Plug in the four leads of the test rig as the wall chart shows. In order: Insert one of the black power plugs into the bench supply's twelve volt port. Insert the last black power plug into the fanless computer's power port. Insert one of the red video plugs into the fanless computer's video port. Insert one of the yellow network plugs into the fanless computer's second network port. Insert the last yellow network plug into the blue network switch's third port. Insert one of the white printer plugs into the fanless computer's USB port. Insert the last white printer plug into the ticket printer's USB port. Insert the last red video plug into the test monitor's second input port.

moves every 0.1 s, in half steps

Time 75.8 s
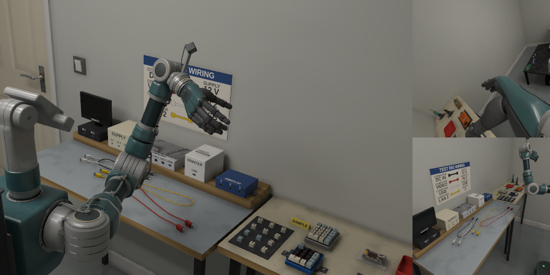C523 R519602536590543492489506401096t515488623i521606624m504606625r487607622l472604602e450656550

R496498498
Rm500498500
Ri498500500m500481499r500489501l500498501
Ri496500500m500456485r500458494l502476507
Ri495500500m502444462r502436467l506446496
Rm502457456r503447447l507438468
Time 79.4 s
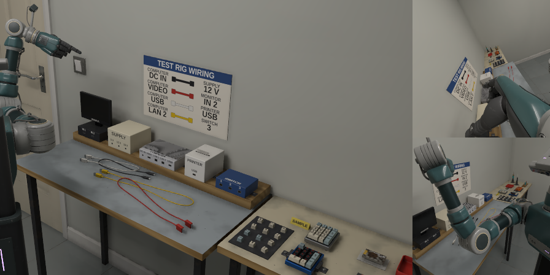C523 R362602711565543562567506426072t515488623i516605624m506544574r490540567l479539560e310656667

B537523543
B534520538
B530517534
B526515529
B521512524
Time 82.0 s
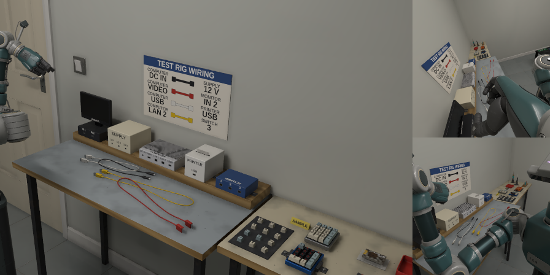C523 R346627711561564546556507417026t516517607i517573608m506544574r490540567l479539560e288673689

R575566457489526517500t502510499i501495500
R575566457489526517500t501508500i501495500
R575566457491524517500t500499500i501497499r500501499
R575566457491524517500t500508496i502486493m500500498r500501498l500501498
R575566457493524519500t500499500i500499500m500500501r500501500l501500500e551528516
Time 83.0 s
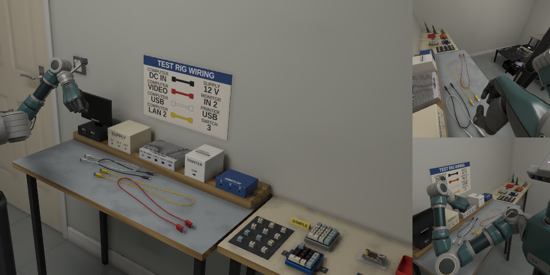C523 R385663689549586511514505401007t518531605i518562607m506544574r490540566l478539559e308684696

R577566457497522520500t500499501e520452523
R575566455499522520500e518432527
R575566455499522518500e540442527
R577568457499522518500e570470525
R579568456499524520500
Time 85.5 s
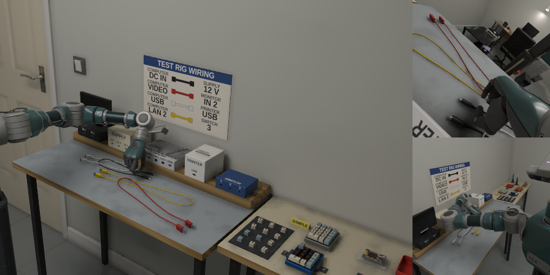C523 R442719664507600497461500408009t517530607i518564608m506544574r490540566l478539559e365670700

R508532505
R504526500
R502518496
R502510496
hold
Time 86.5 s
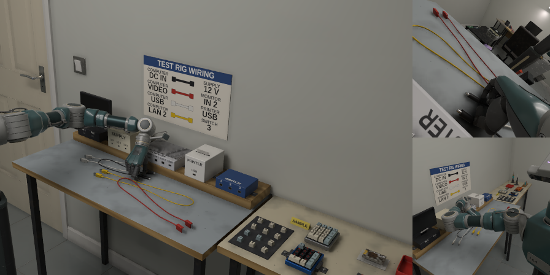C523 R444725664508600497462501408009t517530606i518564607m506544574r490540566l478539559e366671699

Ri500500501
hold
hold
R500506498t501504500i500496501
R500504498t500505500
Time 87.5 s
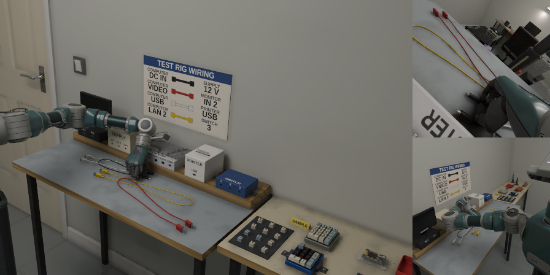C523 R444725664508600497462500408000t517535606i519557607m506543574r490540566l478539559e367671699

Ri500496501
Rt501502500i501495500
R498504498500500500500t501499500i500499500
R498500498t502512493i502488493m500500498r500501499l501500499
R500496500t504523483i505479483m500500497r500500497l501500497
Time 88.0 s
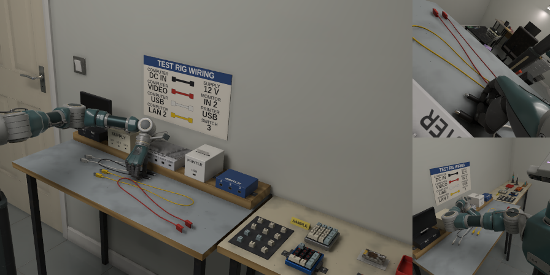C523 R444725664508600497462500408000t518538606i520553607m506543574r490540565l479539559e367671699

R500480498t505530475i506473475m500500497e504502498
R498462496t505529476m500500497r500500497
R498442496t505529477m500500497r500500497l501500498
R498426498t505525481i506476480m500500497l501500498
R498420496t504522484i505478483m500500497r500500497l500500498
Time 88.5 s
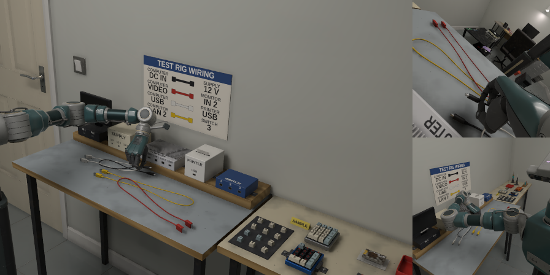C523 R444712664508600497462500408000t517540605i519552607m506544569r490540561l479539555e366669700

R500426498t503519488i504481487m500500497r500500497l500500498
R500444498t503516490i504484489m500500497l500500498
R500462498t503513493i503486492m500500497r500501497l500501498
R498482496t502511494i502489493m500500497r500501498l500501498
Rt502509496i502491495m500501499r500502499l500501499
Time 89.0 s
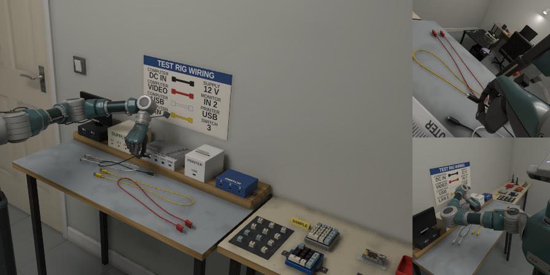C523 R444701664508600497462500408000t517539606i519552608m506544565r490540557l479540552e367665700

R500500498
Rt502510494i502490493m500500501r499502501l500500501
hold
Rt503512493i503488492m500500501 B498501500
B489507500
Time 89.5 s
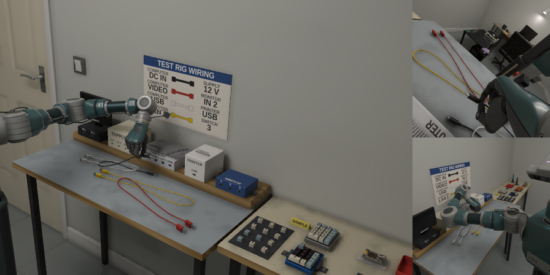C523 R444701664508600497462500408000t517538606i519552609m506544565r490542558l478541553e368665700

B476515500
Rt503514492i503487491r500500499 B464523499
R499496488 B460526499
Rt503515491i503486490m500501499l501501499 B464523499
B475516500
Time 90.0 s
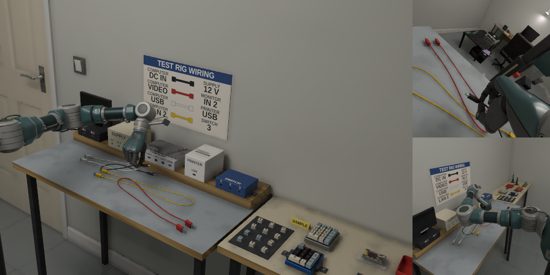C523 R445700641508600497461500408000t517539606i519552608m506545565r490542558l478541552e369665680

Rt503516491i503485489m500501498r500501499l500501499
hold
hold
hold
hold
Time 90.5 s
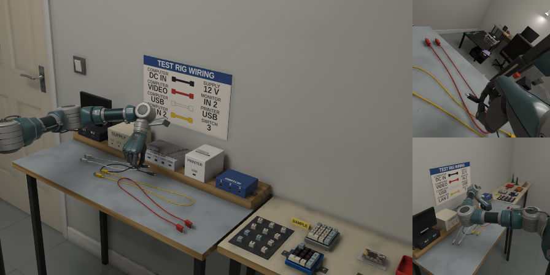C523 R445701642508600496461500408000t517539606i519552609m506545563r490543557l478542552e369665677

hold
hold
hold
R498500498
R490498503502494500500
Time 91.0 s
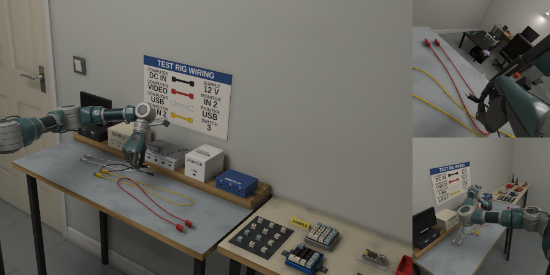C523 R445701641508600497462500408000t517539606i519552609m506545563r490543557l478542552e369665677

R478498508504486498500
R461500517508474497500
R446500526512464497500
R434500533514456497500
R426500535516450499500t504519487i504482486r500500499l500500499
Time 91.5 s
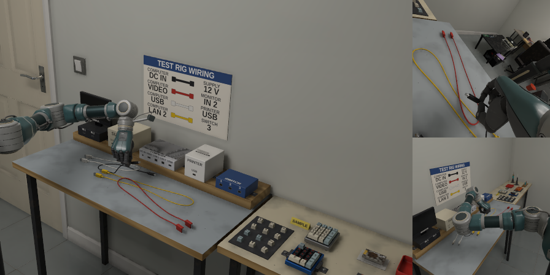C523 R432701648509599509491510401000t517539606i519552609m506545563r490543557l478542552e351665682

R424500537516448501500t504522485i504479483e396496509
R426500537516448503500t505524483i505478481e400492503
R428502537516448503500t505524482i506477480l501500500e410490496
R427502539516448505500
R427502539517448507500t505525481i506476479m500499501r500500501l501500501
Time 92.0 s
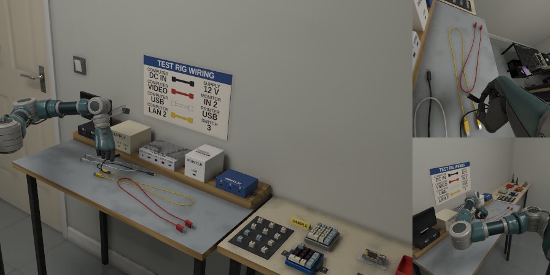C523 R414702659499597524534523409000t516539606i519552608m506545563r490543556l478542551e324663682

R429502539515448509500
R433504541515450509500t505526480i506475478
R435508543513450511500t505525481i506476479
R447516544511456511500t505521485i505479483m500501498r500501498l500500499
R463524547509462509500t504517489i504482487l500501498
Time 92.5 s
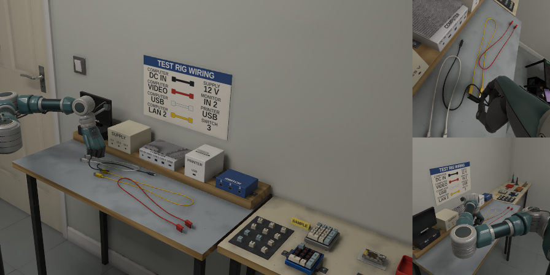C523 R395704672476592531569539438000t516539606i519552609m506545563r490543556l478542551e307656678

R481528543507474508500t504516490i504484488l500500499
R492526535504484504500
R502518524502490502500
R505510516
R505506508
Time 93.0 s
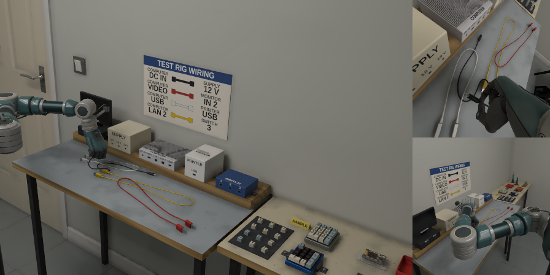C523 R393710680469591529574542448000t516539606i519552609m506545562r490544555l478542550e306656677

hold
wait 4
R500496496
hold
hold
hold
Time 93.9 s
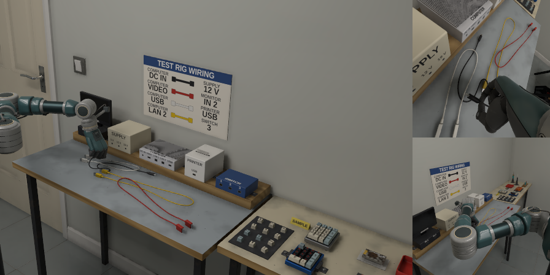C523 R393710680470591530574542448000t516539606i519552609m506545562r490544555l478542550e307656677

R509500513492500507500
R522502533485500511500
R533504548479502515500
R538504554479504515500t504519487i504481485m500500501
R529500542487502509500t505522484i505479482
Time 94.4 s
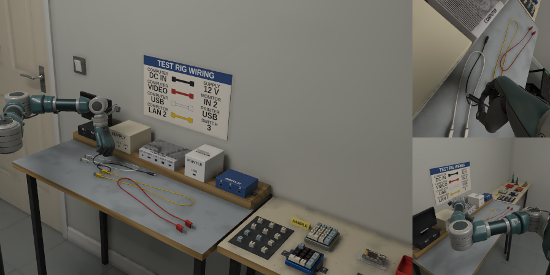C523 R398710688462591519570542442000t516539606i519552609m506545562r490544555l478542550e318656681

R518498523t505525481i506476479
R507496508500500500500t506527478i506474476
Rt505524482i505477480m500500499
Rt505520486i505480484m500501498r500500499l500501499
Rt504516490i504483488
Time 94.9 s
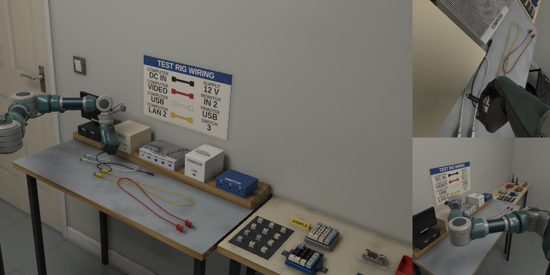C523 R402710693460590515569541440000t516539606i519552609m507546561r490544555l478542550e322656682

R500500500i504484488
R509498513500500502500i504484488m500499501l501499501
R520498527498502502500
R520498523
R511498513r500500501
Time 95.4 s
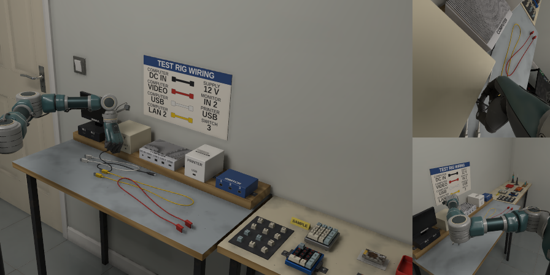C523 R405711697459590514568541439000t516539607i519552609m507545562r490544555l478542550e327656683

R502498506
R502498504
R504498506
R507500508500498500500
R505500508t504518488i504482486
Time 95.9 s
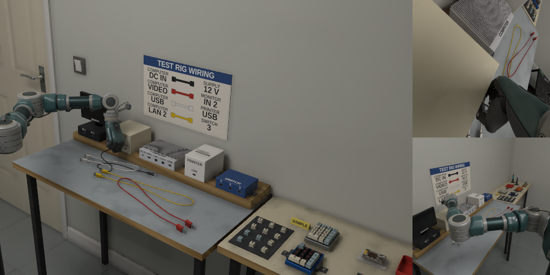C523 R406710699459590514568541439000t516539607i519553609m507545562r490543556l478542551e328656683

R502500504500500500500t505521486i505480484e510508501
Rt506523483i506477481e508508501
Rt506526479i506475477
Rt507528476i507473474
R502498502t507530473i508472471
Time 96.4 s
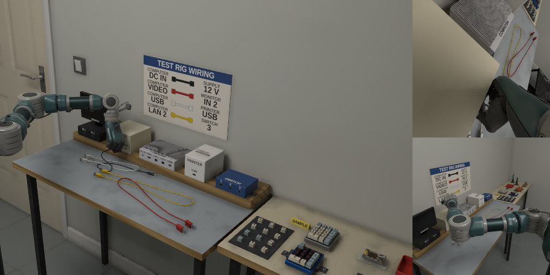C523 R406710699459590514568541439000t516540606i519553609m507545562r490543556l478542551e329656683

R505500508
R507500514498498500500
R509500515i508470471
R511502517
R509502515500498500500
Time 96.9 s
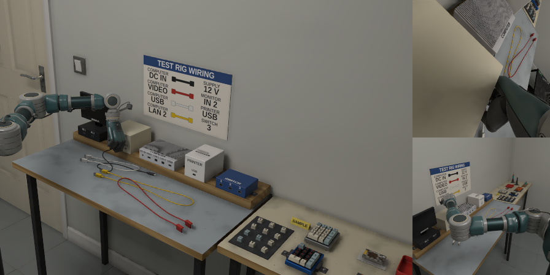C523 R406711701458590513567540438000t514542606i519555609m507545562r490543556l478542551e331657683

hold
R507500508
R502498498502500500500
R499498492504500500500
R497496486
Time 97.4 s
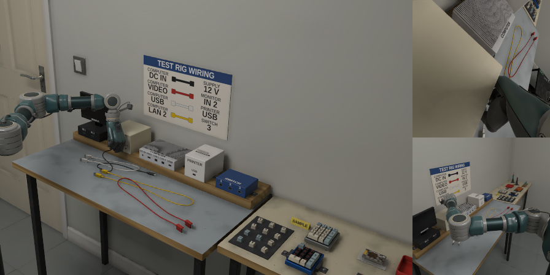C523 R407711701459590515567541438000t514543606i519555608m507545562r490543556l478542551e330656683

R497496488502498498500
Rt509526476i508470473
Rt508526476
Rt508527474i508469471
Rt508527475i507470473
R498498494t506519483i505477481m500499503r500499502l500499501
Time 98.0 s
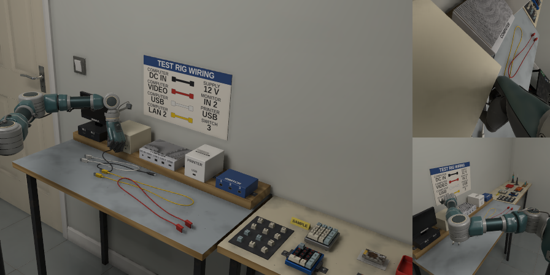C523 R407710700459590515568541439000t515543606i519555608m507545562r490543556l478542551e329656683

R500498494t504503496i501495494m500498507r500498505l501498505
Rt503488501i499509499m500499507r500496507l501498508
Rt503486503i498512500m500498508r500498508
Rt502485503i498513501m500500502
R500498498t500493500i499506501m500500502l500500502
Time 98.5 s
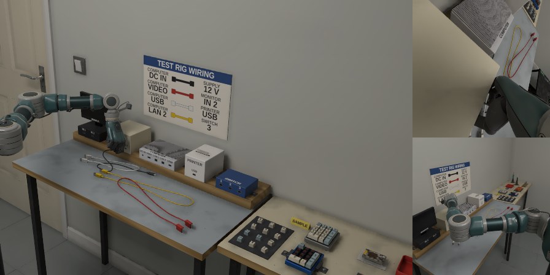C523 R407710700459590515568541439012t518527608i517567608m507543571r490540565l479539559e329656683

R502492496t500499499i500501500m500501503
R506480494r500500501
R511464487
R513450479i500499500
R504440470
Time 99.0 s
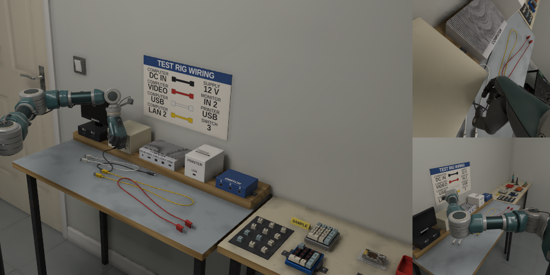C523 R409704698459590515568541439012t518528607i517566608m507543574r490540566l479539560e331653683

R493432460
R483426451
R476430450
R479446459500500502500
R486466473e496492498
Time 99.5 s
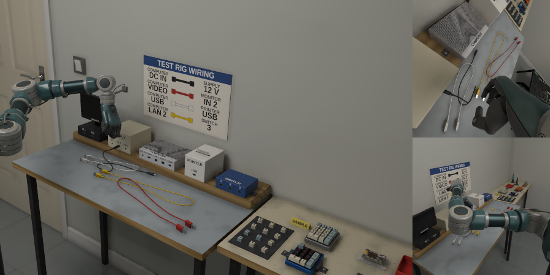C523 R405685686459590515568541439012t518528607i517566608m507543574r490540566l479539560e326644682

R495484484
hold
hold
hold
R506502494502506498500t499501499i500498499
R515506489504512494500t500507497i501493497m500500498r500500498l500500498
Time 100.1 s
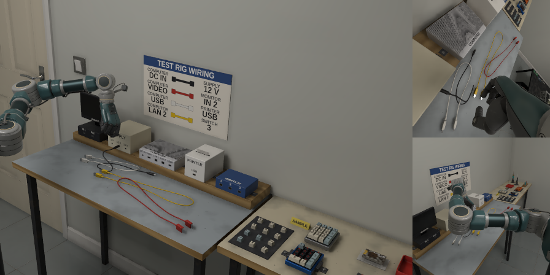C523 R405685685460590516567541438011t518528607i517565608m507543574r490540566l479539560e326644682

R531512480505520490500t500502499i501498499m499500500r499500500l501500500
R542518473505530484500t501507498i501494498m500500498r500500498l500500498
R552526468505538480500t500498502i500503502m500500501r500500501l500500501
R558528466504542478500i499503502
R560528464504544476500i499504502
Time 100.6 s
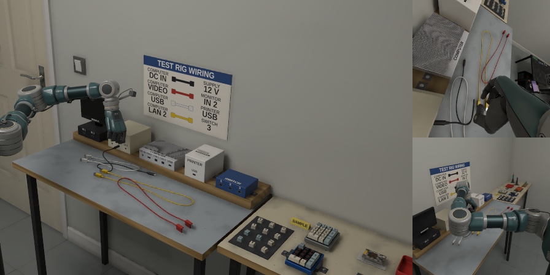C523 R417690680480594529553535423006t518532606i518563607m506543574r490540565l478539559e331650683

R560530464500546474500t500498500
R560530466498546474500
R558532470496546476500
R552538472496542478500
R546546475495536482500
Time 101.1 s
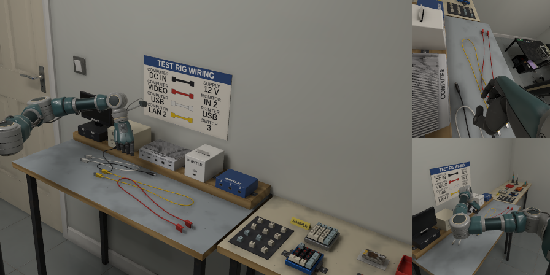C523 R434700672513595529524525406009t518530606i518564608m506543574r490540566l478539560e339662683

R537550479495528486500e530548494
R529548484495520490500
R517536489498512494500
R509524491500506496500
R504512494
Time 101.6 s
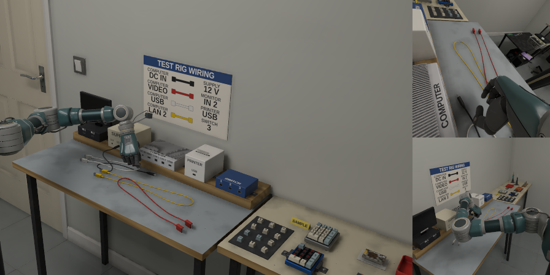C523 R442711668525594523510521403009t518530606i518564608m506543574r490540566l478539560e344670682

hold
hold
hold
R504506504500502500500
R509518509500504500500
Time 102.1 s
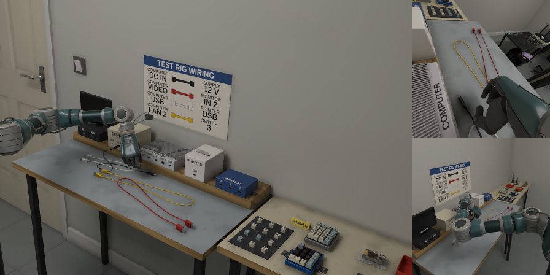C523 R443712669526594522509521403009t518530606i518564608m506543574r490540566l478539560e344671682

R517534515500506500500
R521544519500506500500
R521542517500506500500
R517536511
R510530505
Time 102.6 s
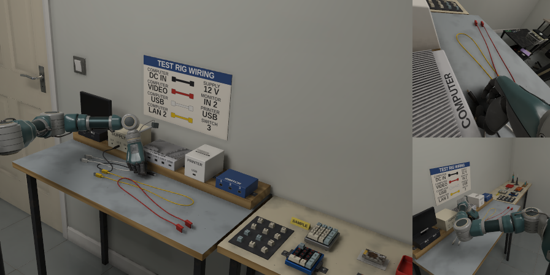C523 R448723673527594521504520402009t518530606i518564608m506543574r490540566l478539560e349674681

R506524502
R504516500
R502514500
R502514502502500502500
hold
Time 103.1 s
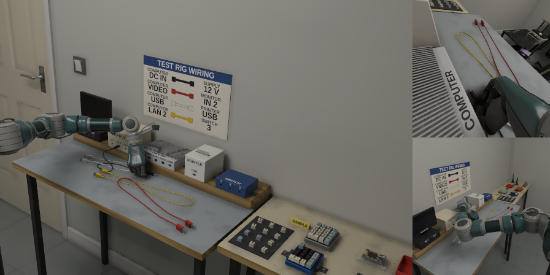C523 R448725673527594520504519402008t518530606i518563606m506543574r490540566l478539560e351675680

hold
R502510502t500502500i500500502
R504508504t500505500i500497501
hold
R500508502i501496501
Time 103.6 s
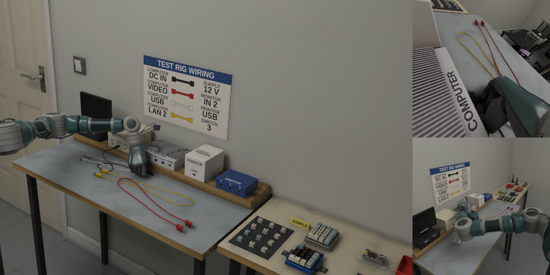C523 R449725673527594519504519402003t518534606i518561607m506543574r490540566l478539560e352675680

Ri500497501
Rt499501500i500497501
Rt500502500i500496500
Rt500502500
Rt500503500i500496500
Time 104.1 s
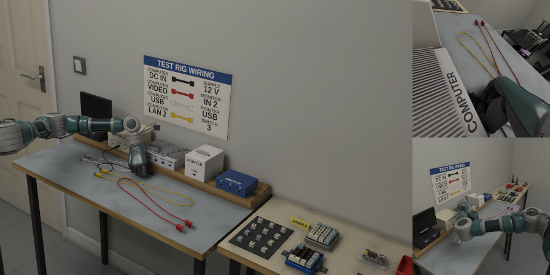C523 R449725673527594520504519402000t518536606i518557607m506543574r490540566l478539560e351675680

R498506502i500496501
R496504500t500503500
R494500496t501504497i501495498
R487488489t502516489i503485489m500500497r500500498l501500498
R483472481t504526478i506477479r500500497
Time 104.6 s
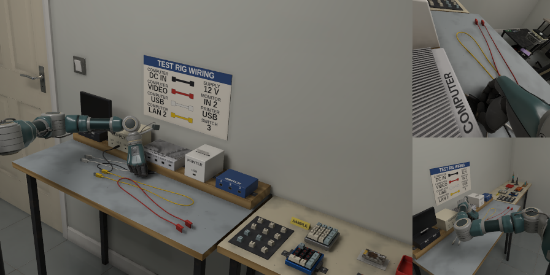C523 R447723672526594521504520402000t518538606i519555608m506543573r490540565l479539559e350675681

R485448479t505527477i506476477m500500497l501500497e492486505
R489430481t504526480i505476480m500500497r500500497e496480504
R493418486t504522484i505479484m500500497r500500497l501500497e504474504
R498418494t503518488i504482488m500500497
R500436496t502515490i503485490m500500497r500500497l500500498
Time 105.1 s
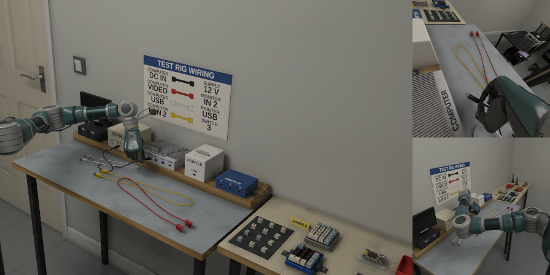C523 R445704669527594521504521402000t517539607i519555608m507543568r490540561l479539555e348669682

R500458498m500500497l500500498
R500478498
Rm500500497r500501497l500501498
hold
hold
Rm500501499r499501499l500501499
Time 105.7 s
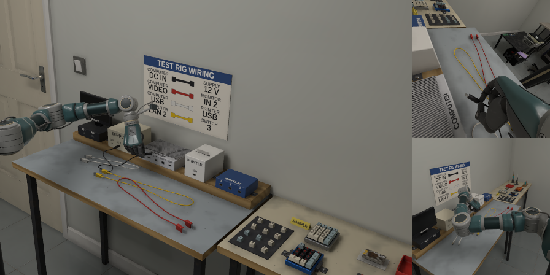C523 R446701669526594521504521402000t517539607i519555608m507543564r491541557l479540552e349666682

hold
B497509500
Ri503485489m500501499r500502499l500501499 B491523500
B485537499
B482542499
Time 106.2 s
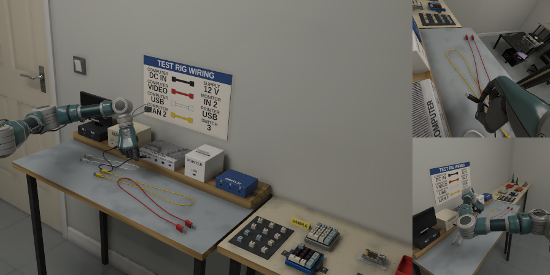C523 R439700659527594521504521402000t518539607i519555608m507545562r490543556l478542551e344666675

B484538499
B490523500
hold
hold
hold
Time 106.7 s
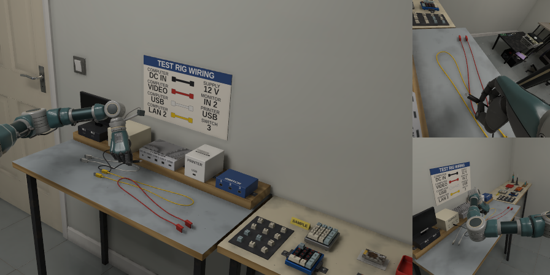C523 R435701652526594521504521402000t518539607i519555608m507545562r490543556l478542551e339666664

R496496494
hold
hold
hold
hold
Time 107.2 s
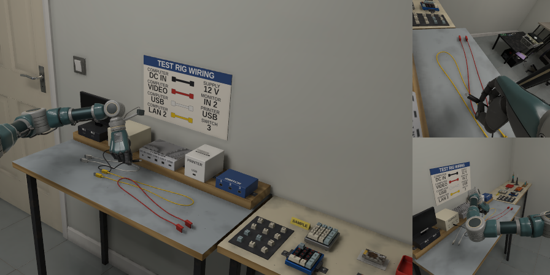C523 R435701652527594521504521402000t518539607i519555608m507545562r490543556l478542551e339666665

hold
hold
R496498496504496500500
R494498496510490501500
R488498495520484503500
R484500495528478502500
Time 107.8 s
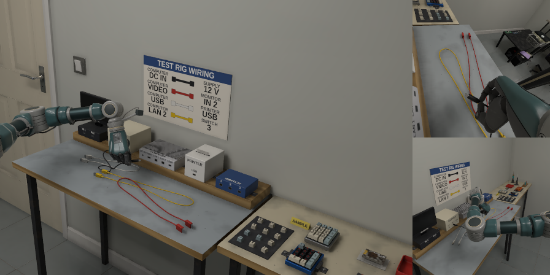C523 R434701652524592530510528405000t518539607i519555608m507545562r490543556l478542551e337664665

R479500493532470506500
R478502496537466507500
R480502495539466511500
R480502495539464513500
R480502495537464515500
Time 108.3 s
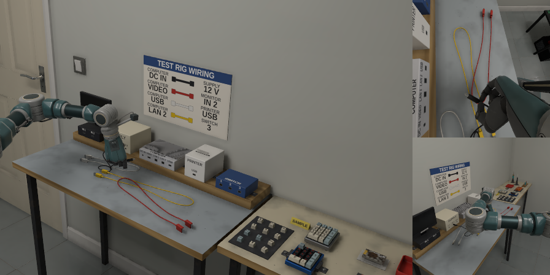C523 R427701653502578563532559426000t518539607i519555608m507545562r490543556l478542551e338651665

R480502497535464518500
R480502499534464522500
R480504499534464524500
R482506501532466524500e572484475
R484510505528466526500e572494473
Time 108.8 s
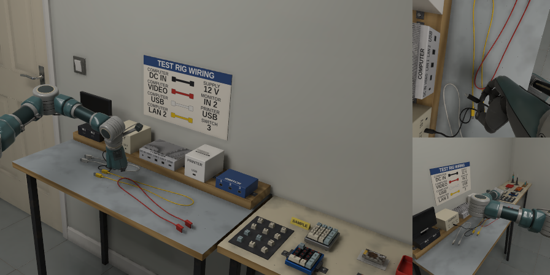C523 R421701654466552578536584460000t518539607i519555608m507545562r490543556l478542551e354642660

R489518513524468526500e568502473
R497526520522472523500e566498469
R504530524515482517500e554488470
R508528524509488511500e539492477
R507518520
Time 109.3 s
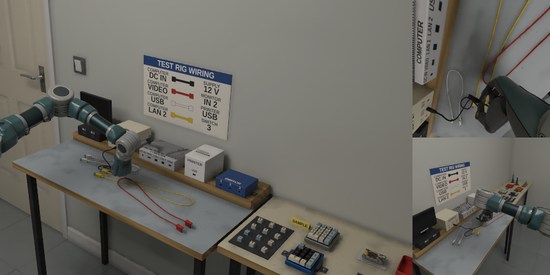C523 R420707659442531575526595481000t518539607i519555608m507545562r490543556l478542551e369640654

R507512514502498502500
R505506508
R502502502500500500500
hold
hold
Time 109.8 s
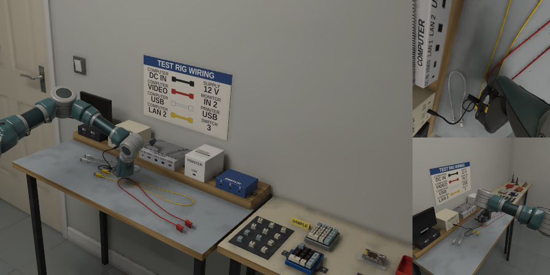C523 R421708662440529575525595483000t518539607i519555608m507545562r490543556l478542551e370640653

R509500509498496500500
R522500523498492502500
R535502542496486502500
R546502553494484504500
R544502555494486502500
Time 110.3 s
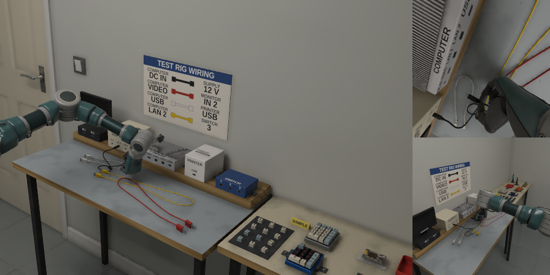C523 R427709668434530569525595482000t518539607i519555608m507545562r490543556l478542551e376643650

R537500546498490502500t503518488i504482486
R524498530500494500500t504521485i505480483
R513498517t504524482i505477480
hold
Rt504520486i505481484m500500499r500501499l500500499
